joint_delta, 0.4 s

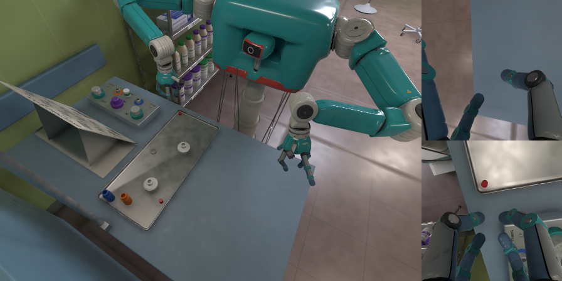R joints 67 82 -83 137 78 -71 128, 305 -308 972, 0 0 -100, 55 -84 0, 29, tips 0 -21 123, 21 0 123, 0 21 123, -21 0 123. L joints 58 56 -62 124 -123 103 25, 418 272 993, 27 28 -92, 66 -75 -4, 36, tips 0 25 124, 96 0 108, 0 -24 123, -96 0 108. Torso joints 532. Base. Camera 847 161 1578, -54 -25 -81, -46 88 3

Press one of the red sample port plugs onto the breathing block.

R470404477493420497489501t500500500i500500500m500500500r500500500 L500500500500500500500501i499500500m500499500 B500500500
